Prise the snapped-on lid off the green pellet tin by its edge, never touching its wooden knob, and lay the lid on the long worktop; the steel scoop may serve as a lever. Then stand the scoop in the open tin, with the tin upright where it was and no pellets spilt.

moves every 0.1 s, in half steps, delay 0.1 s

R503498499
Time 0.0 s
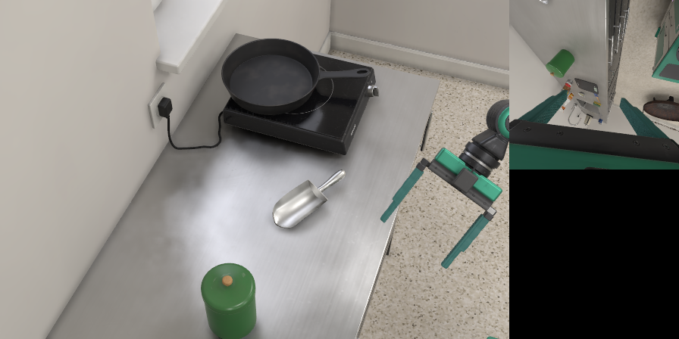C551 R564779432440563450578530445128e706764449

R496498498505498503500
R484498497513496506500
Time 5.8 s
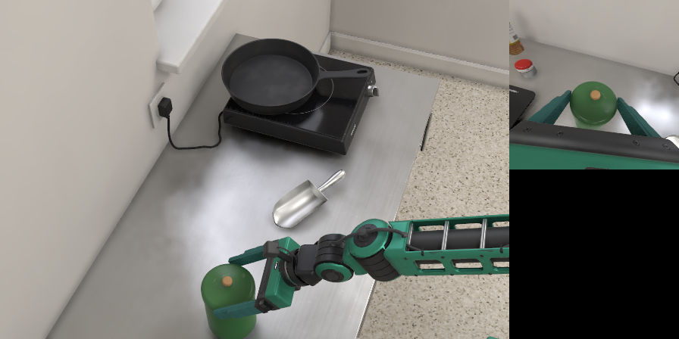C551 R474812428426565517523500597110e617716390

R502486496490500502500
R503482499492500503500
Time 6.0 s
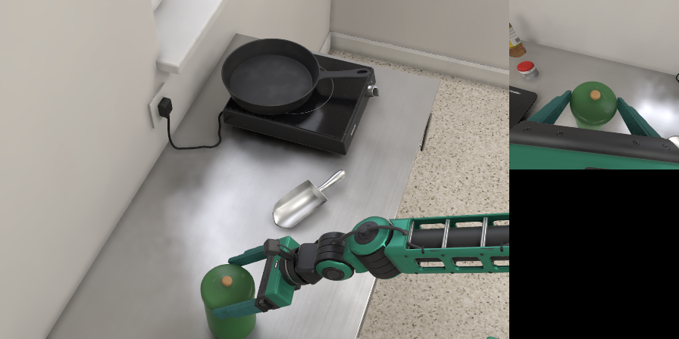C551 R473811428426565515523504597110e617716390

R503468499499500502500
R503458499507500499500
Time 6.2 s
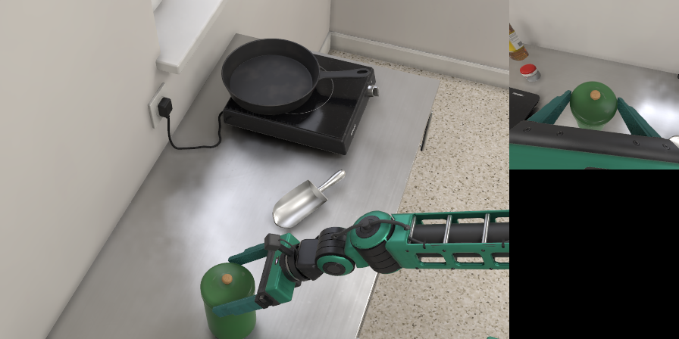C551 R473808428425565514523505597110e619716391

R503458497508500497500
R503468499507502499500
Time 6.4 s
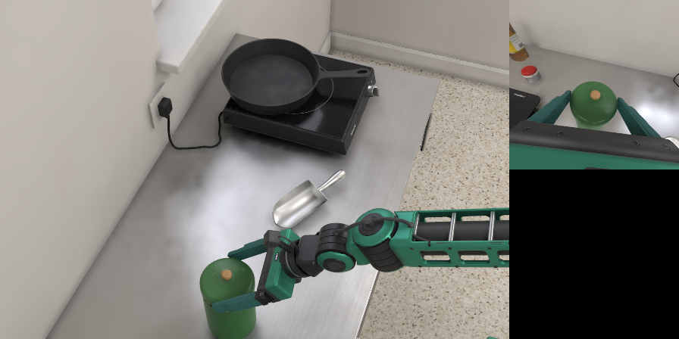C551 R474804428426565516523502597110e621716391

R503480499
R502492496
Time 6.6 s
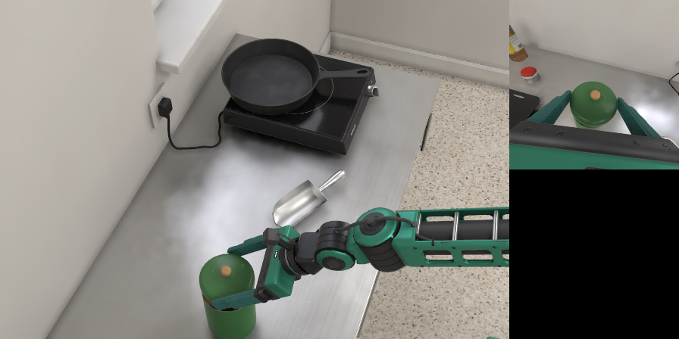C551 R474802428426565518523500597110e622716392

R502496496
hold
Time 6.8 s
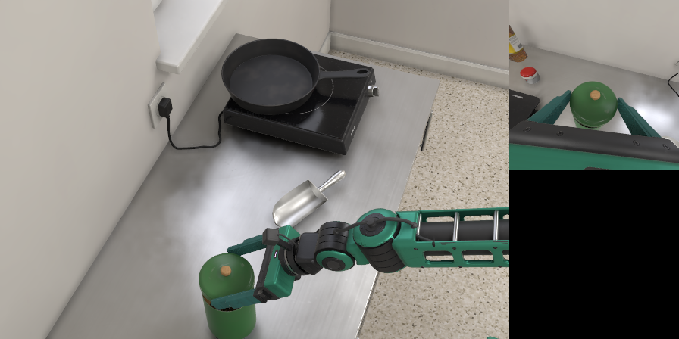C551 R473802428426565518523500597110e622716392

R502496501
R499496513
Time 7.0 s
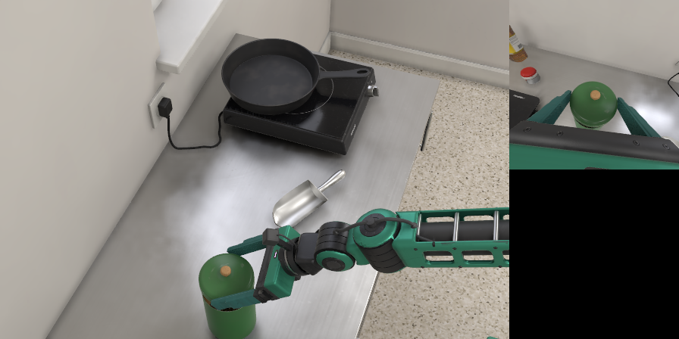C551 R473802428426565518523500597110e622716392

R492498527500502500500
R482498553500506500500
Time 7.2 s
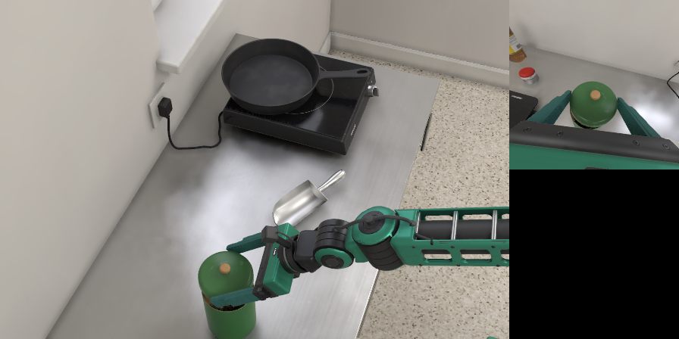C551 R472802431426565518524500597110e620716391

R477498580500510500500e401518476
R469500596500512500500
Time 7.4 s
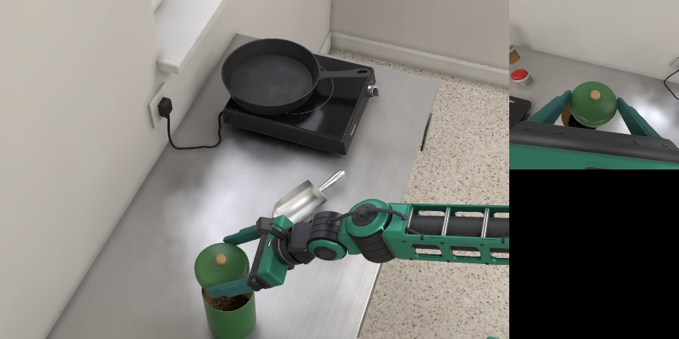C551 R469802440428566521527500596110e614717390

R468500598502512501500
R467508606502512501500
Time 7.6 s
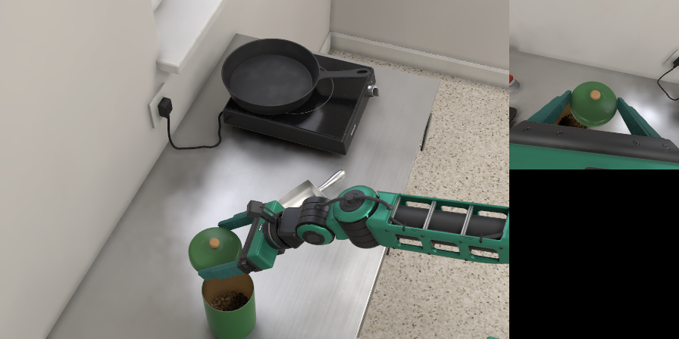C551 R465803450429566524532500595110e605719389

R467514606501512503500
R469526600499512502500
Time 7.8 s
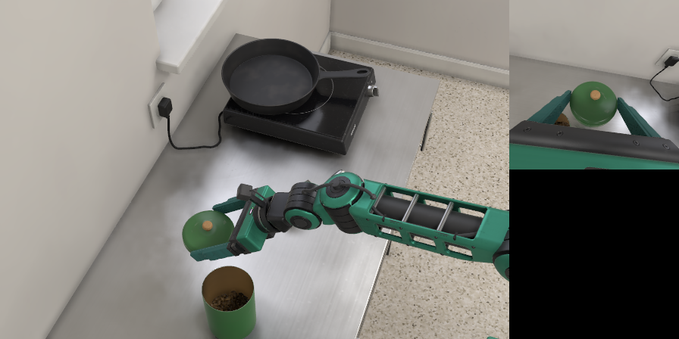C551 R461805462430566527536500593110e595722390

R472534590501512503500
R474550580502512501500
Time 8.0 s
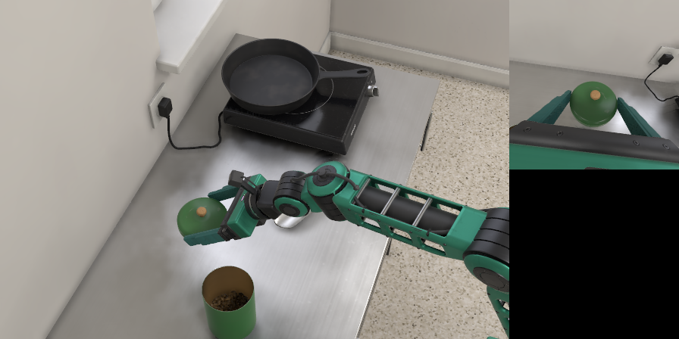C551 R458809473431566530540500592110e586725392

R482564564502512501500
R487574547501510503500e403558519
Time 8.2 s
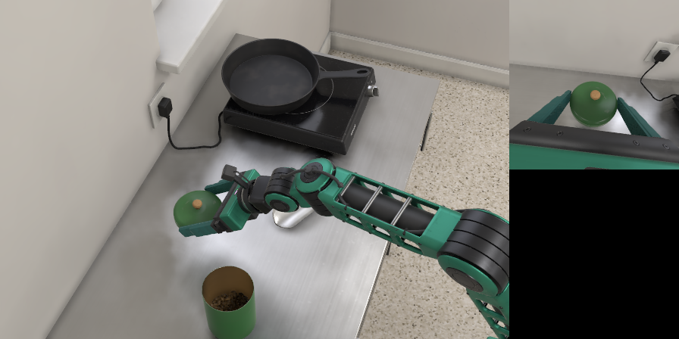C551 R455816480432566533544500590110e578729394

R490576531501506503500
R496576518
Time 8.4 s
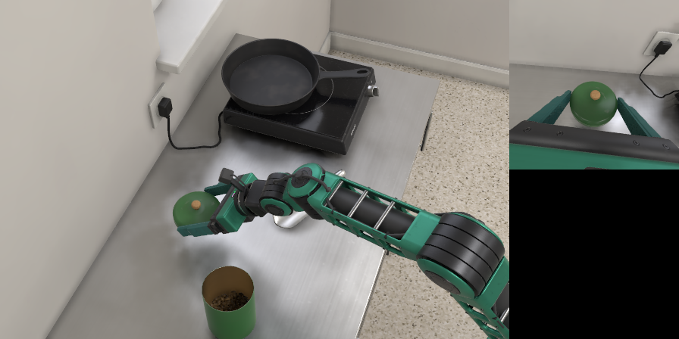C551 R454825484432565535546500589110e572733395

R501568512500502500500
R501556503
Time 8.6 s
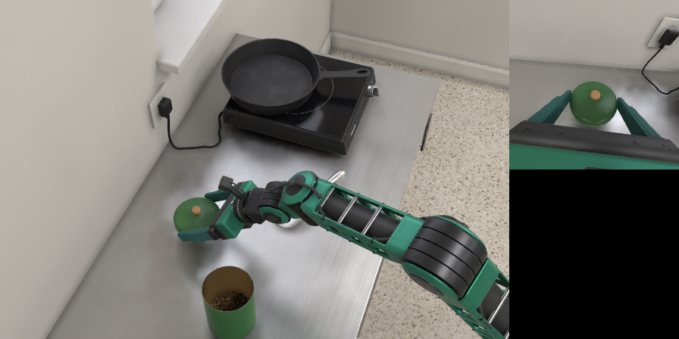C551 R453833485433565535546500589110e568736396

R502548501
R503534499
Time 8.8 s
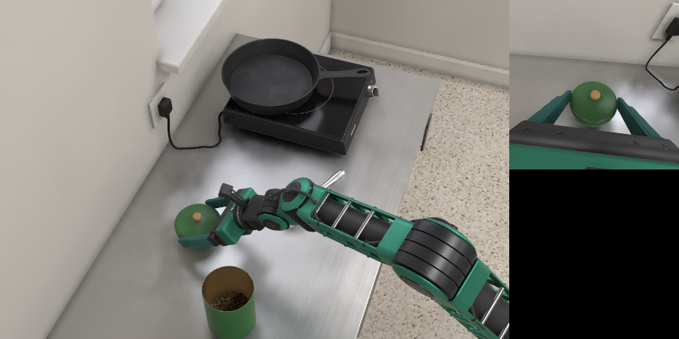C551 R453838486433565535547500588110e565738397

R503524499
R503512499
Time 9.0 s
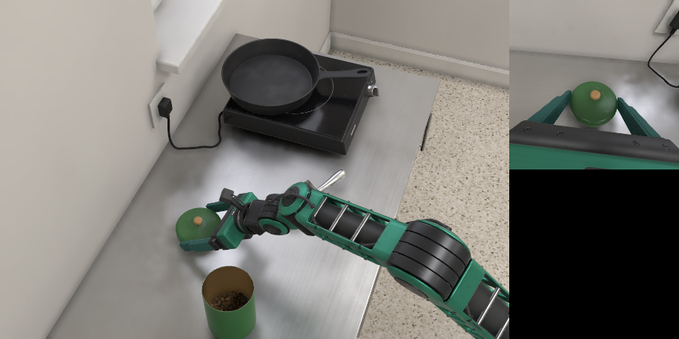C551 R453842486433565535547500588110e564739397

R501502498
R502500496
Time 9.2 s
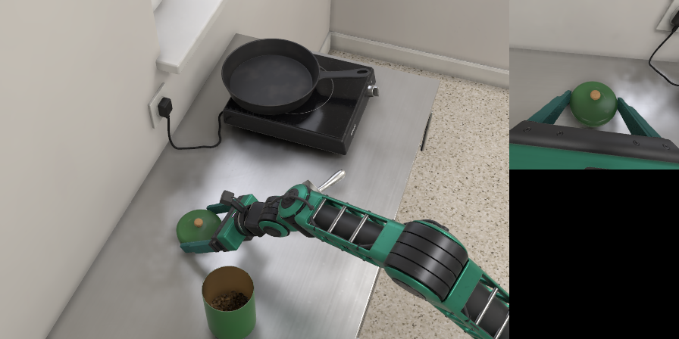C551 R453842486433565535547500588110e563740397

R502500496500500500500
hold
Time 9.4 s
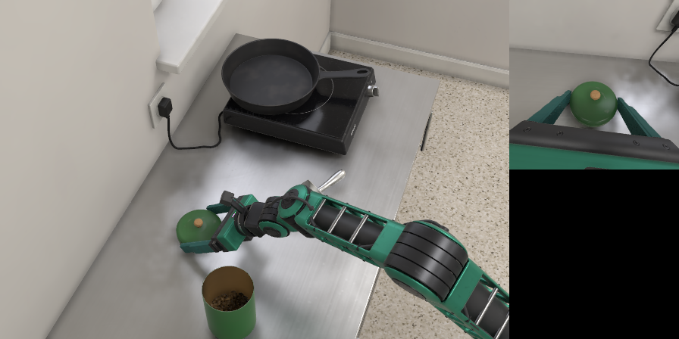C551 R453842486433565536547500588110e563740397

hold
R503498499
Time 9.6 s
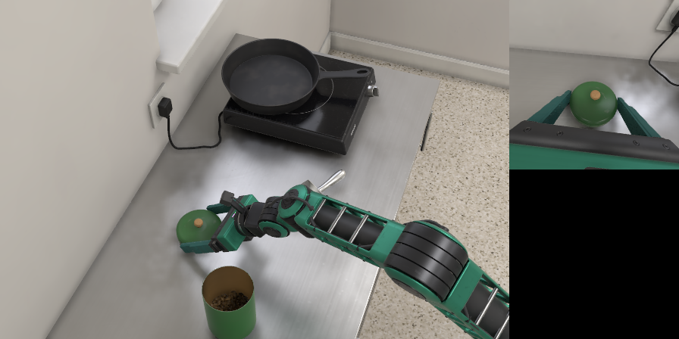C551 R453842486433565536547500588110e563740397

hold
hold
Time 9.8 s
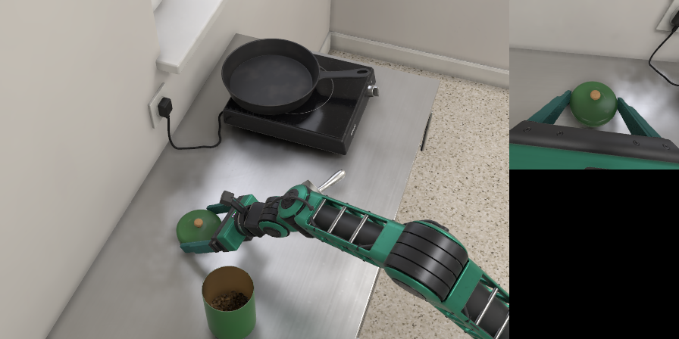C551 R453842486433565536547500588110e563740397

hold
hold
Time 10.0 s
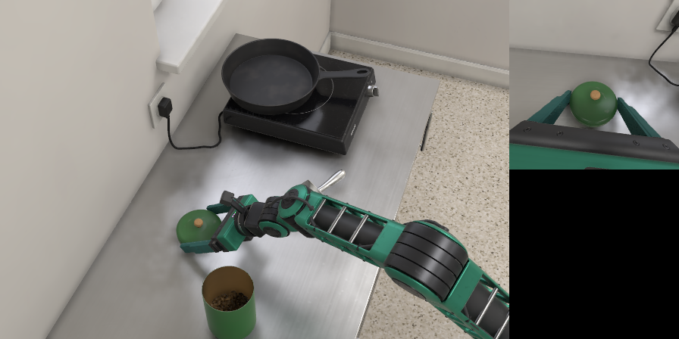C551 R453842486433565536547500588110e563740397

hold
hold
